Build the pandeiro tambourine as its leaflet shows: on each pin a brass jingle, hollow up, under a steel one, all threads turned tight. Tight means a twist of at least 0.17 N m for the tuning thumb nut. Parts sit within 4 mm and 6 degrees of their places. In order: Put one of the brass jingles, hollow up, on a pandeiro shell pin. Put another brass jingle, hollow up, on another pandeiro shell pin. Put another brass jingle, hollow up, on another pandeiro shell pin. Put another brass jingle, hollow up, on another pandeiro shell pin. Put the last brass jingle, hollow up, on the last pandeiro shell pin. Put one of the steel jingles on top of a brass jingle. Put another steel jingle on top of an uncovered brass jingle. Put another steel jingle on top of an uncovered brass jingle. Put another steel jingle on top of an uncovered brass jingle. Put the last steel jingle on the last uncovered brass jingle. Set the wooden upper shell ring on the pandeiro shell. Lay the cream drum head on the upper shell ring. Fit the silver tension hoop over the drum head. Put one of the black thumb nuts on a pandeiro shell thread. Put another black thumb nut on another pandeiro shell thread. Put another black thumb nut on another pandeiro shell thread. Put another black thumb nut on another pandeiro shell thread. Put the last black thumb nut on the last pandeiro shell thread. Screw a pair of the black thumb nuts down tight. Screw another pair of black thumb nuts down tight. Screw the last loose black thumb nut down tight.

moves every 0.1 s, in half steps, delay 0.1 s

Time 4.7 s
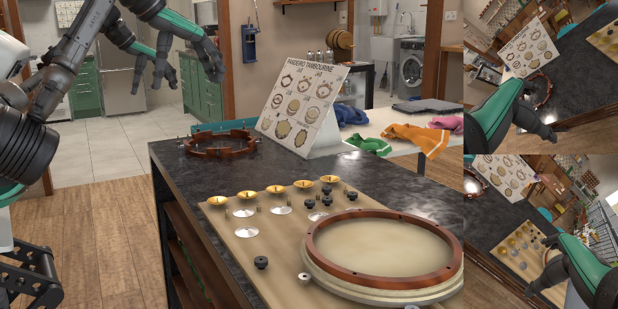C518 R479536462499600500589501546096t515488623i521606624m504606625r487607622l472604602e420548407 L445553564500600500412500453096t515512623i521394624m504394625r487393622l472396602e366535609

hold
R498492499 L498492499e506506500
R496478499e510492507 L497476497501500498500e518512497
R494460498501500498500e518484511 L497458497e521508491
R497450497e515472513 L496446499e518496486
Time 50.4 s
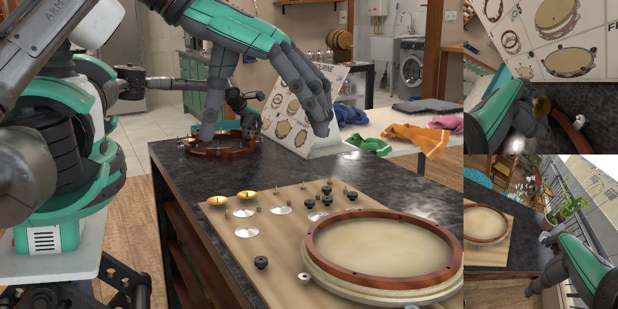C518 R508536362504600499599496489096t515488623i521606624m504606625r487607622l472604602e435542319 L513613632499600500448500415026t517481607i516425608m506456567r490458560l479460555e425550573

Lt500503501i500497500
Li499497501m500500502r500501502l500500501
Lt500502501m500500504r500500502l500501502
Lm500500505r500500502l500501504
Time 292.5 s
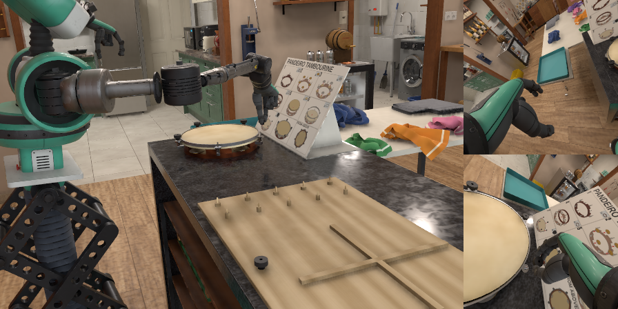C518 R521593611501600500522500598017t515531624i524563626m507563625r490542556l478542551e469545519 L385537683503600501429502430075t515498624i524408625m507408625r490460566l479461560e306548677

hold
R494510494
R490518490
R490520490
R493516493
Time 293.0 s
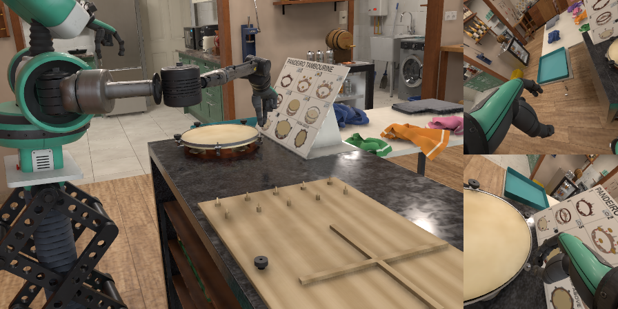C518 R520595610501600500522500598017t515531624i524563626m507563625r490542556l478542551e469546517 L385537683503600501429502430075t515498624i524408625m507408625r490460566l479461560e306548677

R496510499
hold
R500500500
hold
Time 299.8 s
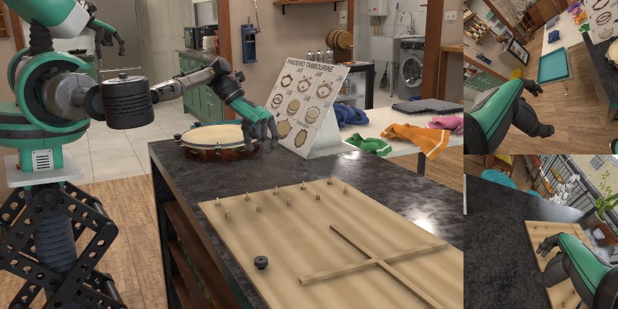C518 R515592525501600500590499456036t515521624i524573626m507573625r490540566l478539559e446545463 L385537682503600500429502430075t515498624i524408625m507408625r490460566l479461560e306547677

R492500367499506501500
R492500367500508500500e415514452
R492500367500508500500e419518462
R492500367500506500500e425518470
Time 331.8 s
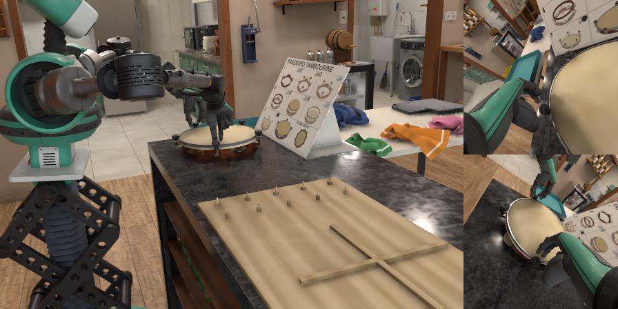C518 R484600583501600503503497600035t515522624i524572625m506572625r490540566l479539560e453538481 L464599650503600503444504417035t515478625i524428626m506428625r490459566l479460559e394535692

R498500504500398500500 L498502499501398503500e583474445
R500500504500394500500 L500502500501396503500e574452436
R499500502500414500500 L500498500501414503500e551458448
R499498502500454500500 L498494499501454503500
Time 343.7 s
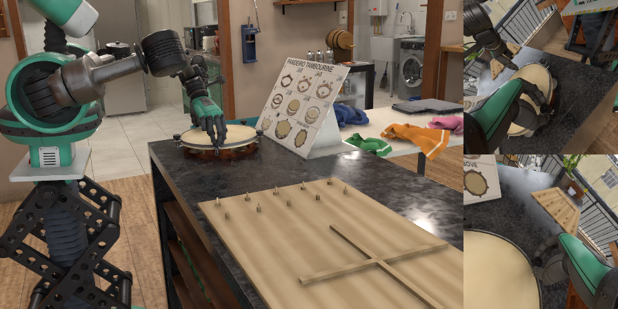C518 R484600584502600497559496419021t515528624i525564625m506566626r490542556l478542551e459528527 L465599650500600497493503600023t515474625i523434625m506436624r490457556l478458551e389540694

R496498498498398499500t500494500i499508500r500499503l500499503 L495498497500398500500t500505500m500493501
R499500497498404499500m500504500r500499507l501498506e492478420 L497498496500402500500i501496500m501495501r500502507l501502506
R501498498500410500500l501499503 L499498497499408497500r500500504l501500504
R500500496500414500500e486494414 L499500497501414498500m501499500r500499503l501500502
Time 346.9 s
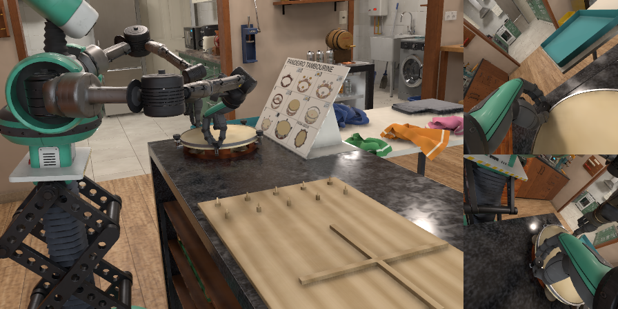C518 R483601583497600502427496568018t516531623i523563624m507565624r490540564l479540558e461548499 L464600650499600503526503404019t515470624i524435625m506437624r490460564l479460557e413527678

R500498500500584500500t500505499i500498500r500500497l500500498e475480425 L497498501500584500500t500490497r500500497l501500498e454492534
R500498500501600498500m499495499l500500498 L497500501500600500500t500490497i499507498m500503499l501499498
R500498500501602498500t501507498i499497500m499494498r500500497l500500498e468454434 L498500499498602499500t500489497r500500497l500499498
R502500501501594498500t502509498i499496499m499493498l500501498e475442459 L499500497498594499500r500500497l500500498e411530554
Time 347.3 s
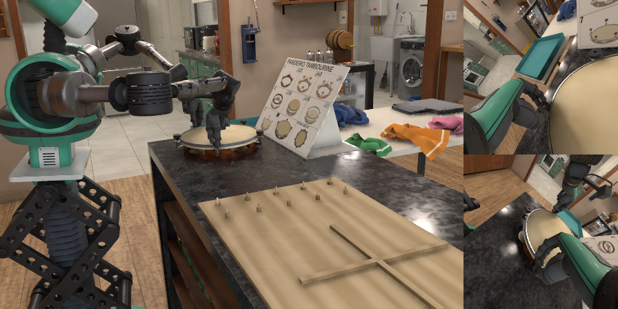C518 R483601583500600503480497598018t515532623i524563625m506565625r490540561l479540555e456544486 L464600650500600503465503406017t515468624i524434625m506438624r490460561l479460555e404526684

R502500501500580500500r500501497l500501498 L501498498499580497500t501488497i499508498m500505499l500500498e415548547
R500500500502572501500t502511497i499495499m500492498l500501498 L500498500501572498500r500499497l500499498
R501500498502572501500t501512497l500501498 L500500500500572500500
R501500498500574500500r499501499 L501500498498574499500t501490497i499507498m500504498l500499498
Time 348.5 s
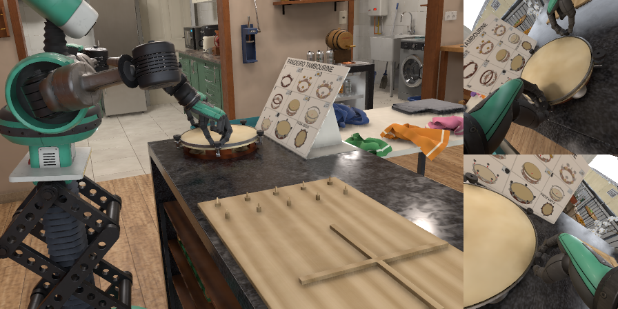C518 R484601583504600501600496496016t515532624i523562625m507565625r490543556l478542551e459532498 L464600651502600498417503556016t516468624i524434626m505439624r490457556l478458551e366544698

R497500501498592504500e512512591 L502500501500592500500
R496502503496600503500e502490599 L500500500499600502500t499489496i498509497
R498500504499604502500e496490594 L499500502499604502500
R498500504499604502500e488480587 L499500502499606502500e600484473
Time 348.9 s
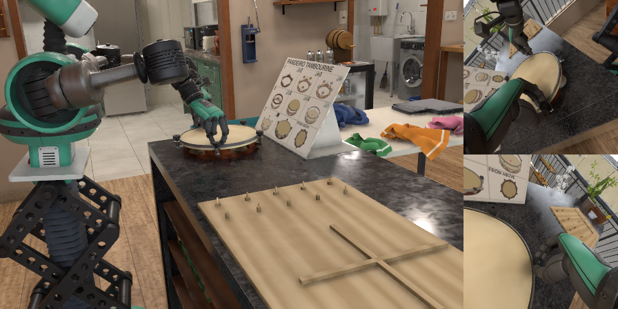C518 R484601583503600498573496432016t515532624i523562625m507564625r490543556l478542551e461532517 L465600651501600497473503596016t516467624i524434626m505438624r490457556l478458551e379542697

R497500501499582502500e486476567 L498500499499584502500
R497500501500540500500t503512496 L498498499500542500500
Lt500492498m501503499
L498498499502502501500t500494498i499507498m501502499
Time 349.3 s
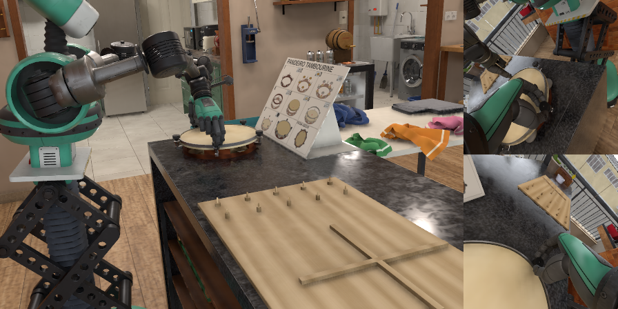C518 R484601583502600497534496406016t515532624i523562625m507565625r490543556l478542551e459529530 L465600651500600496520504598016t515468624i523434625m505438624r490457556l478458551e394540692

Lt500493498
hold
Lm500501500
R500498500t501508498i500496499m499494498 Lt500494499i500505499
R500496500t500503499i500499499m500498499 L499496502t500498500i500502500
R500494500500498500500t500499500i500501500m500501500 L499494502500496500500t500501500i500499500m500500499
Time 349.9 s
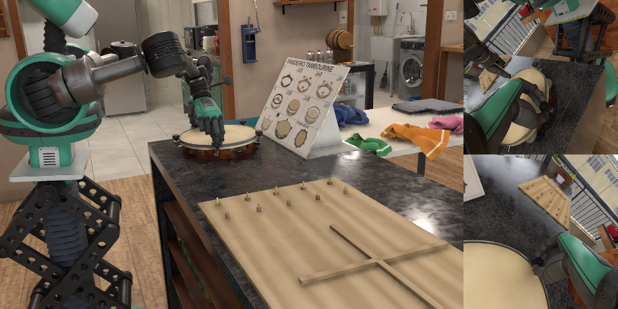C518 R484601583502600497535496406016t516532624i523563625m507564625r490543556l478542551e459529530 L465600651499600497521504598017t515469624i524434625m506438624r490457556l478458551e395540692

R500494500500484500500t500499500i500502500 L498494499500482500500t500501500i499499500m500499500
R498496499500464500500t500499500i500502500m500502500 L498496499500464500500t500502500i499498500m500498500
R498498499500434500500t500498500i500503500m500502500 L497498501500434500500t500502500i500498500m500497500
R498498499500410500500t500494500i500506500m500506500r500499501l500499501e498470442 L496498500500410500500t500506500i500495500m500494500r500501501l500501501
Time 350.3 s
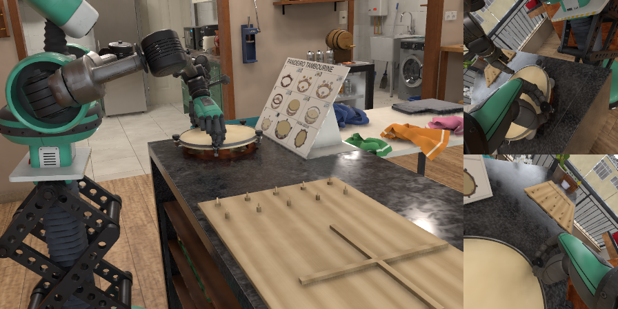C518 R484600583502600497547496412020t516530624i523564625m507566626r490543556l478542551e459527528 L465600651499600497507503600021t515470624i523433626m506437624r490457556l478458551e391540693

R497498496498398499500t499492500i500506501r500497503l500500503 L496498498501398498500t500506500i500497500m500494501r500501502
R497498496499396497500r500498506l500499504e492472416 L497498496501396498500t500505500i500498500m500495501r500502506l500501504
R499498497501404498500i500502500l501497504 L497498496499402497500m500497501r500501504
R501498498500412500500t500499500r500500503l501498505e487490415 L497498496499412497500t500502500r501502504l501501506
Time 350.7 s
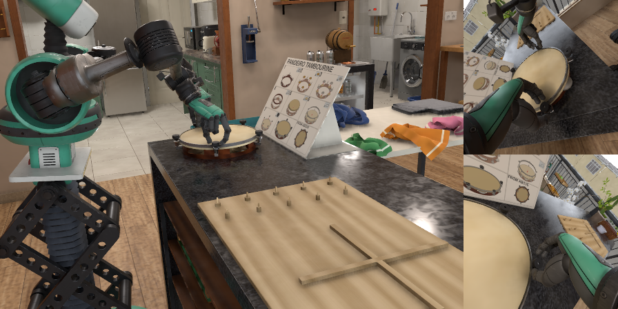C518 R484600583504600498593496464034t515523624i523571626m507572626r490540559l478541554e458521514 L464600651501600498440502580032t514476624i523429626m506430625r490459558l478459552e373543697

R501500498500416500500r500500502l500500503 L499500497500416500500m500499500r501502503
R501498498500416500500r500500502l500500503e482506417 L501498498500416500500r500501503l501501504
R502500496500416500500r500500502 L499500497500416500500
R502500496500414500500r500500502e477508430 L499498497501414498500r500500502
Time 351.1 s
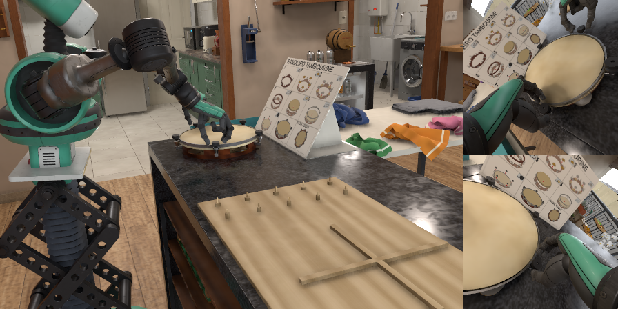C518 R483600583503600500596497528035t515521624i523571625m507572626r490540563l478540558e455521496 L464600651502600499404502528034t514478624i523429626m506429625r491461563l479461558e365545698

R502502496500412500500r500500502e477496451 L501498498503412499500r500499501e556476499
R501500498502420501500 L502500501503418499500r500499501
R503496499502432501500 L502500501503430499500r500499501
R503498499502438501500e501528482 L498502499502438501500
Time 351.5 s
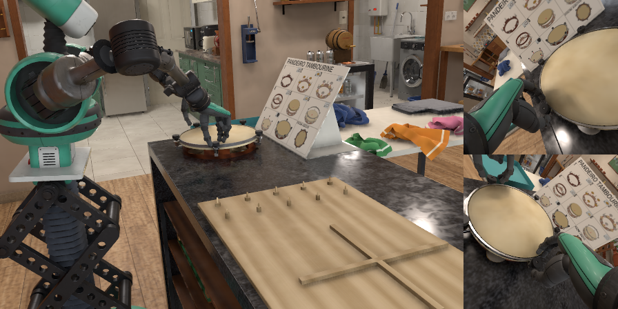C518 R483601583503600502561497579035t515521624i523571625m507572626r490540565l478539559e451521485 L464599650504600501406504466035t514478624i523429626m506428625r490460565l479461559e374541697

R504498500502440501500e510564478 L500500500501438503500
R503500499499434502500e513592480 L500502500501434503500
R502500496499430502500e517598494 L500502500501428503500e584476468
R501502498502424501500e518588512 L500500500501422503500
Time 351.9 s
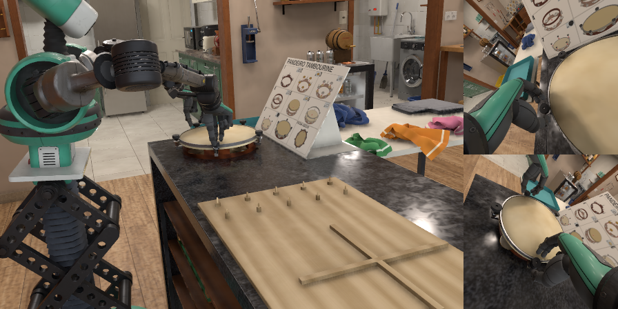C518 R483600583501600502518498598035t515521624i523571625m507572626r490540566l478539559e452532481 L464599650503600502432503427035t514478624i523429626m506428625r490460566l479461559e389537694

R501500498502410501500 L500498500501412503500
R498502499500398500500 L497502501503400504500e587484450
R499500502500394500500 L497502501503394504500
R498500504500406500500 L498498499501408503500e557454442
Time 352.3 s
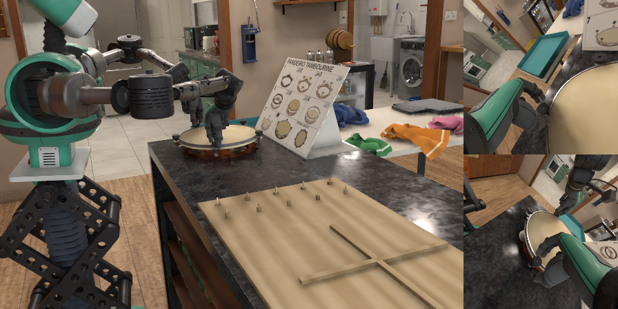C518 R483600582499600503455497589035t515521624i523571625m507572626r490540566l478539559e457547489 L464599650501600503491503400035t514478624i523429626m506428625r490460566l479461559e406534685

R496502503500446500500 L498500499501446503500
R498498499
hold
hold
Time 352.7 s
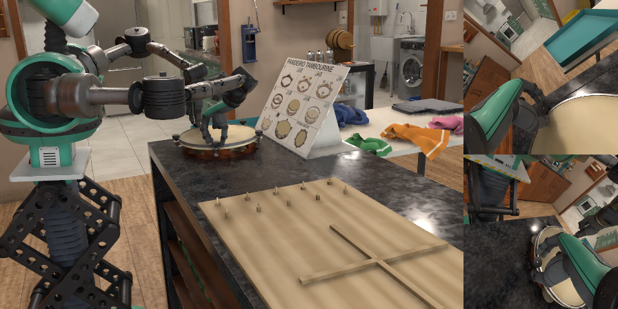C518 R483600583497600503422496562035t515521624i523571625m507572626r490540566l478539559e461549500 L464599650499600504534504406035t514478624i523429626m506428625r490460566l479461559e414528678

R500500500498500499500
R502500501
hold
L500500500
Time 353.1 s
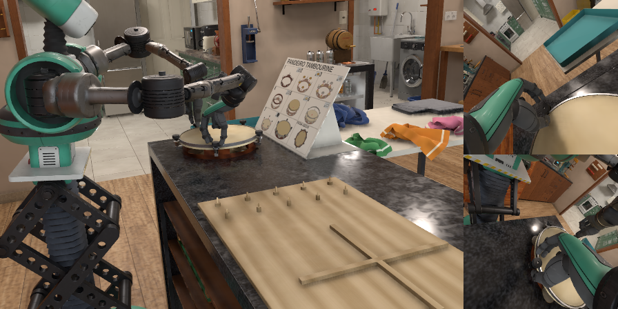C518 R483600583497600502422496562035t515521624i523571625m507572626r490540566l478539559e461549500 L464599650499600504533504406035t514478624i523429626m506428625r490460566l479461559e414528678

hold
hold
R498502499t500503500i500497500m500496500 L499502497t501496500i500505500m500504500
R497506496t500509500i500491500m500490500 L497504496t501491500i500510500m500509500
Rm500492500 Lt501498500i500501500m500501500
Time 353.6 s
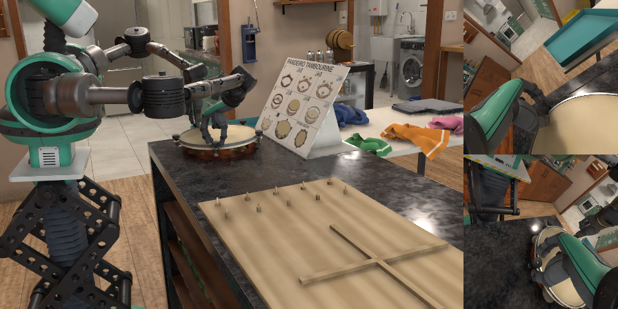C518 R483601583498600502422497562032t515523624i523570625m507570626r490540566l478539559e461549500 L464600650499600504533504406030t515476624i523431626m506430625r490460566l479461559e414528678

R498502499500504500500t500504500i500499500m500498499 L498500499500504500500t500493499i500503499m500503499r500500499l500500499
R500500500500518500500t500507498i500499499m499497498r500501498l501500498 L500500500500518500500t500498500i500505500m500504500r499500500l500500501
R500500500500538500500t501511496i499497498m499495497r500500497e492492466 L500500500500538500500t500497500i500505500m500504500
R501498498500566500500r500500497l501501497 L498500499500566500500t500503500i501500500m500504500r500500501l500500501
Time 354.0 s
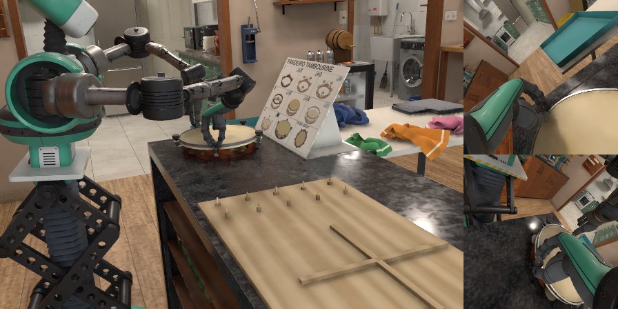C518 R483601582498600502428497569019t515531624i523564625m506565625r490541565l479539558e460549498 L464600650499600504524504403020t515471624i524436626m506436625r490460565l479461560e413528678

R501498498500590500500t501510497i500495499m500493497r500500497 L498500499500590500500t500497500i500503499m500500499l500500499e446488536
R500498500500600500500m500493498r500500497l501500498 L498498499500600500500t500492498i499506498m500502499r500500498l500500498
R500496500501600498500t500509498r500500497l500500498e469450440 L498498499500600500500t501486497i498508498m500504498r500500497l501500497
R500496500503590499500i499496499r500500497l500500498 L500498500498590499500t501487496i499508498m500505498r500500497e410534551
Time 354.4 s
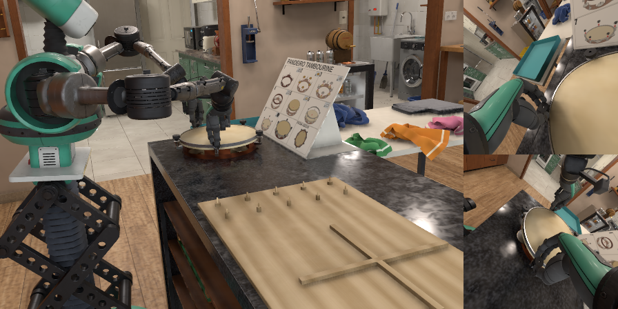C518 R483602582499600502485498599017t515532623i524563624m506565625r490540561l479540555e455546484 L464600650501600503460504409018t515470624i524437626m506437625r490460565l478461559e403527685

R500498500503578499500 L500498500498576499500i499509497m500506498r500500497l501499497
R499498502501572498500t501511497i499495499m500492497r500501497l500501498 L502498501498570499500r500500497e415550538
R500498500500574500500 L502498501500572500500r500500497l500500498
R500498500502576501500e506506510 L501498503501576498500t500487496i498508498r500500497l500500498
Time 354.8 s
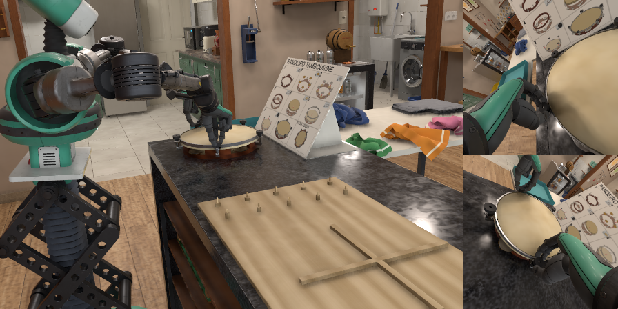C518 R483601582502600503542497591017t515532623i523562625m506565625r490541558l479541553e452535479 L464600650502600502416503446016t516470624i524438625m506439624r490460561l479460555e385535695

R501498503501580498500r500501499l500501498 L499498502499578497500
R501498503501584498500 L499498502498582499500r500499497l500499498
R501498503500588500500e527494558 L499498502497586501500
R501498503500586500500t502511497r499501499 L501498503497584501500
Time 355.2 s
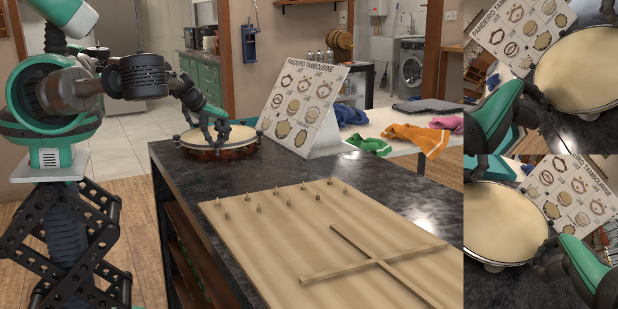C518 R483601583503600502586497551017t515532623i524562625m506565625r490542556l478542551e454536484 L464600650503600501400503503016t516469624i524437626m506439624r490460558l478460553e369543698

R501498503500584500500e527492576 L501498503498582499500r500499499l500499498
R500498500500584500500 L501500503498582499500
R499498502497586501500 L503498504498584499500
R499498502497588501500e516508591 L503498504499586502500r499499499
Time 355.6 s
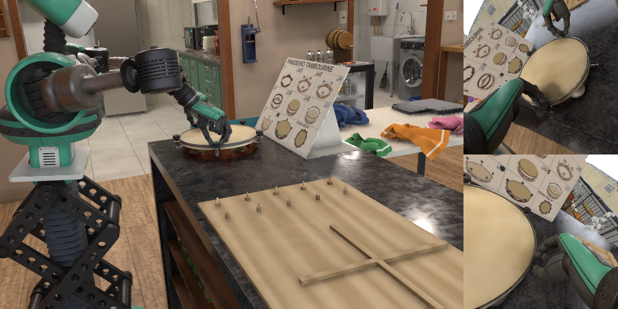C518 R483601583504600501600496491017t516531624i524562625m506564625r490542556l478542551e460535499 L464601650503600499421503561016t516469624i524437626m506439624r490459557l478459551e367543698

R499500502499594502500e506492592 L503498504499592502500e568494496
R499500502499600502500e496464598 L502498501499600502500
R499498502499604502500e489464594 L500498500496606503500
R499498502499602502500e487480582 L500498500498604504500
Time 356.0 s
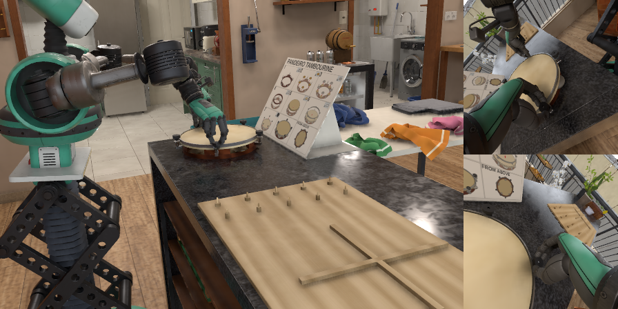C518 R484601583503600498569497428017t516531624i524562625m506564625r490542556l478542551e461533519 L464601651502600498479503598016t516469624i524437626m506438625r490458556l478458551e380542696

R499498502500568500500 L501498498499570502500
R500498500500528500500e496496520 L499498497499530502500
hold
hold
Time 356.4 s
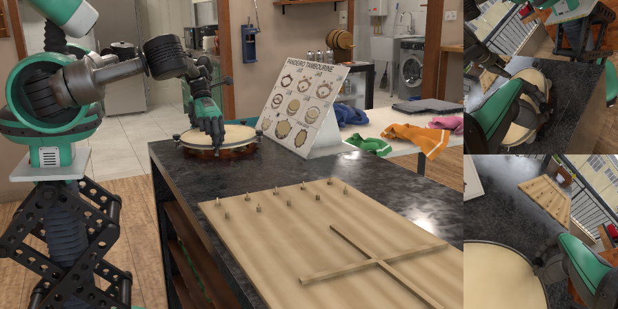C518 R484601583501600497534497406017t515531624i523562625m506564625r490542556l478542551e459530530 L465600651500600496521504598016t515469624i524437626m506438625r490458556l478458551e394540692

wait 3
L499496497
hold
hold
R498496499t500510497m500494498 L499494497t500490497i499507498m500504498r500499500
R498492499500498500500t500504499i500498499m500497499 L499490497500496500500t500496499i500503499m500502499
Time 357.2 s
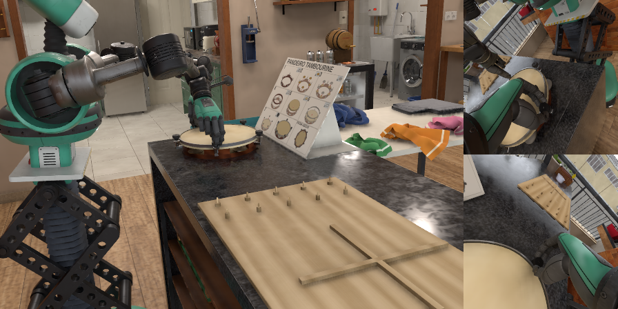C518 R484601583501600497535497406017t515531624i524562625m506564625r490542556l478542551e459530530 L464600651499600496521504598016t515470624i524438626m506439624r490458556l478458551e394541692

R498494499500484500500t500499500i500501500m500501500 L498492499500482500500t500501500i500499500m500499500r500501500
R498496499500464500500i500501500 L498494499500464500500i500498500r500501500
R498496499499434497500t500498500i500502500m500502500 L496496498501436498500t500501500i499498500m500498500
R499496497499408497500t500498500i500503500m500502500e498470442 L496498498501410498500t500501500i500498500m500497500
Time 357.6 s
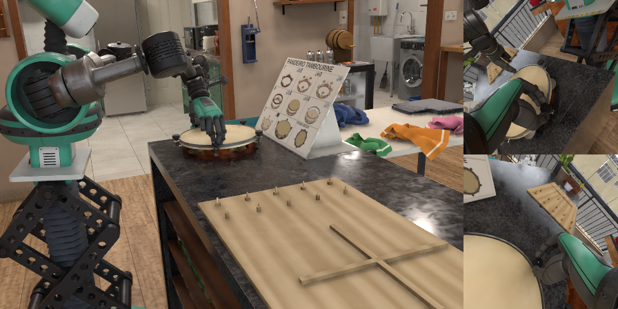C518 R484601583502600497552497415020t516530624i524563625m506565625r490542556l478542551e459529528 L465599650499600497501503600020t515472624i524436626m506438624r490458556l478458551e391541694

R497498496498398499500t500495500i500505500m500505500 L495500497500396500500t500504500i500495500m500495500
R497498496500396500500t499493500i500506500m500505500r500498503l500499501e492474416 L495498497500396500500t501508500i500492500m500493501r500502503l500501501
R499498497500404500500t499493500i500505500r500498506l501498505 L497498496501404498500m500494501r500501506l501502505
R502498496501412498500t499497500r500499505l500499504e486488414 L499498497499410497500t500503500r500501505l500501504
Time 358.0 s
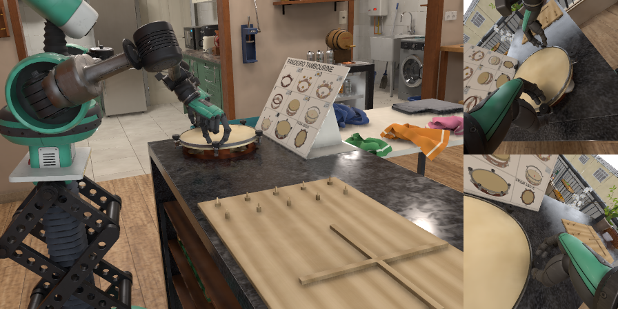C518 R483600583503600499596496473031t515524624i524569625m506571625r490541557l478541551e458523513 L464599650501600498433502574032t515477624i524430626m506431625r490460558l478459551e373543697

R502500496501416498500i500502500r500500503l501499506 L499502497500414500500i500499500m500498500r500500503l501501506
R501500498500416500500r500501504 L499500497500416500500t500499500r500500502
R501500498500416500500l501499504e479510422 L499500497500416500500i500501500r500500502l501501504
R502500496500414500500r500500502l500500502 L501500498501414498500r500500502l500500502
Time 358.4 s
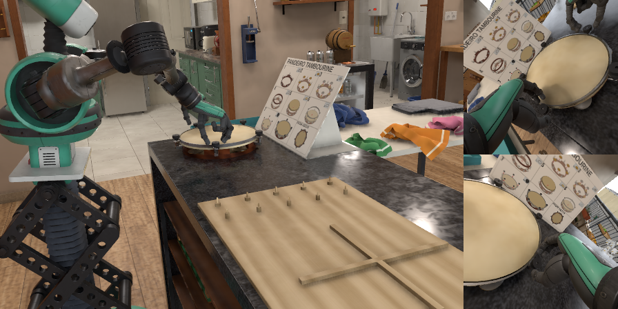C518 R483600583503600500593497536035t515522624i524572625m506572625r490541563l479539558e455522495 L464599650502600499402503520036t515479624i524428626m506429625r490460563l479461558e365545698

R500500496500412500500r500500502l500500501e476498448 L500500500503412499500r500500502e555478500
R502502496499418502500r500499501 L500500500503418499500r500500502
R504498497502430501500r500499501e488492484 L502500501502428501500
R504498500502438501500e498518483 L500502500501436503500
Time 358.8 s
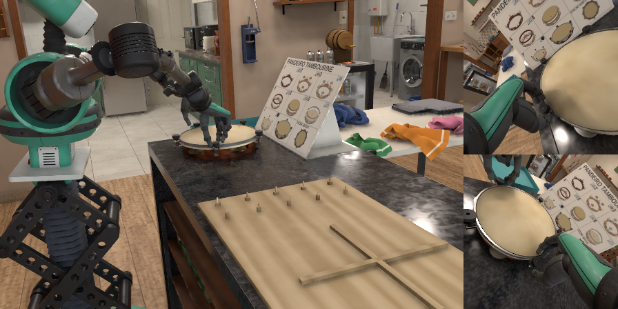C518 R483601582502600501555498583035t515522624i524572625m506572625r490541565l478539559e451522485 L464599649504600501409504460035t515479624i524429626m506428625r490460565l478461559e374542697

R504498500502438501500e508560477 L499500502502436501500
R501500498501434503500e514590478 L499502502504432502500e582474475
R500500496501430503500e517598494 L500502500503430504500
R502500496500422500500 L501500498501422503500
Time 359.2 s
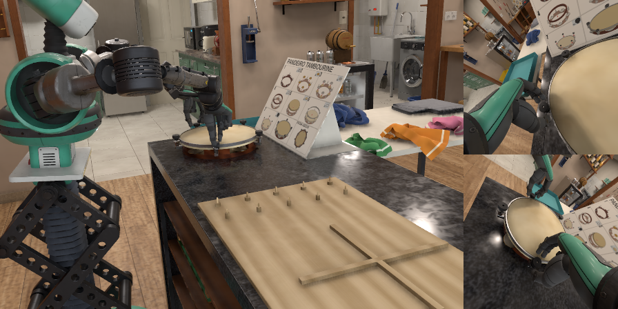C518 R483600583501600503511497599035t515522624i524572625m506572625r490540566l478539559e452533481 L464599650503600502438504421035t515479624i524429626m506428625r490460566l478461560e390537693

R501504498500408500500 L498502499501408503500e587490454
R499500502500398500500 L497500501503400504500e585468442
R496500503500394500500 L497502501502396505500e575446434
R496498503500410500500 L500498500501410503500e551444444
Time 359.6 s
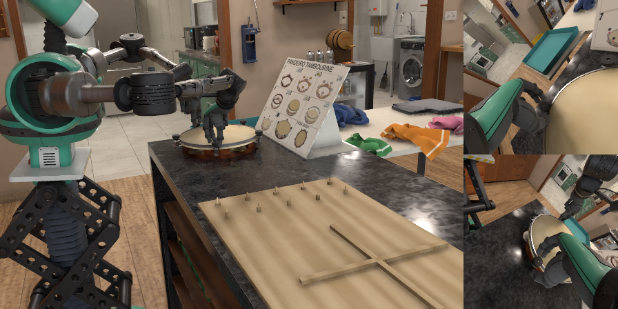C518 R483600582499600503445497583035t515522624i524572625m506572625r490540566l478539559e457545489 L464599649501600503502503400035t515479624i524429626m506428625r490460566l478461560e407533684

R497500501499450502500 L500496500502450501500
L497496501501484503500
hold
hold
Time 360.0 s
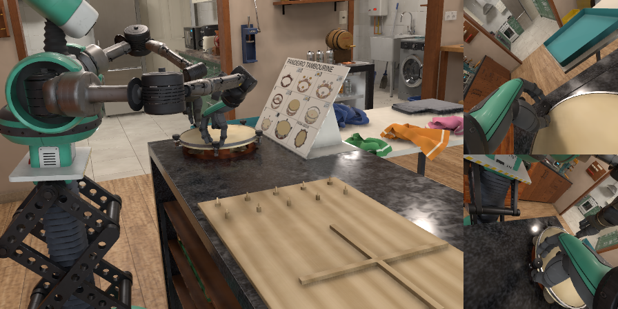C518 R483600582497600502421496562035t515522624i524572625m506572625r490540566l478539559e461547500 L463599649499600503534503406035t515479624i524429626m506428625r490460566l478461560e414526677

hold
hold
R502502501 L502502501
hold
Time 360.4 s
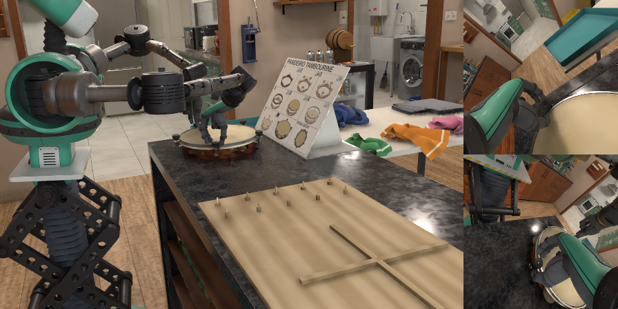C518 R483600582497600502422497562035t515522624i524572625m506572625r490540566l478539559e461547500 L463599649498600503533503406035t515479624i524429626m506428625r490460566l478461560e414526677

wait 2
R501500498t500504500i500497500m500496500 L502502501t500496500i500506500m500504500
R501502498t500509500i500492500m500490500 L503504504t500491500m500510500
R501502498t500511500i500490500m500490500 L501504503t500489500i500507499m500510500
R500500500500504500500t500505501i500492501m500495500 L500502500500504500500t500494501i500507500m500505500
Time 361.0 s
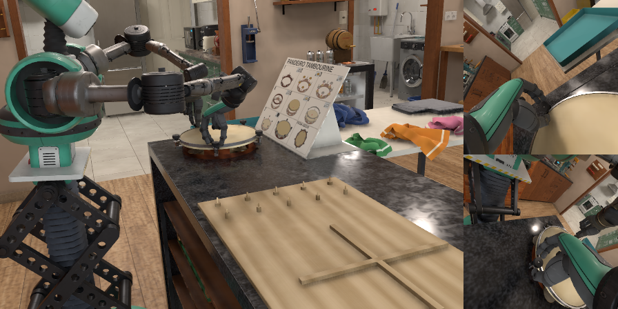C518 R483601582497600502422497562028t515525624i524568625m506567625r490540566l478539559e461547500 L464600650498600503533503406027t515475624i524433626m506433625r490460566l478461560e414527677

R501500498500518500500t500500501i500497500m500501499 L500500500500518500500t500501500i500503500e491488504
R501500498500538500500t500502499i500501500m500497499 L500500500500536500500t500496498i499502499m500503498
R503500499500566500500t501508497i499499499m500493498r500500498l500500498 L500500500500562500500t500490497i499504498m500505498r500500497l501500497
R503500499501590498500t501513496i499495498m499491497r500500497l501500497 L500500500500582500500
